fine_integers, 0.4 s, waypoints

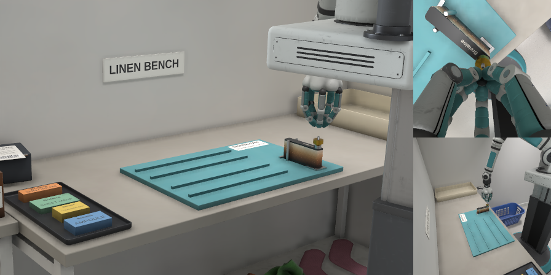R 347 -360 148, 1 0 -100, -92 40 0, 10, tips 0 -13 146, 12 -4 147, 8 10 147, -8 10 147, -13 -4 147. Camera -511 1264 596, 59 -77 -27, -79 -61 3
34743,-35988,14763,-17169,26236,-4,975,0,-1308,14647,1208,-410,14688,765,1008,14702,-790,1018,14656,-1252,-400,14652

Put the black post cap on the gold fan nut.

34632,-36026,14399,-17201,26273,55,0,0,-416,14157,-14,-24,13945,-87,-19,13940,-35,-21,13907,-26,-19,13903
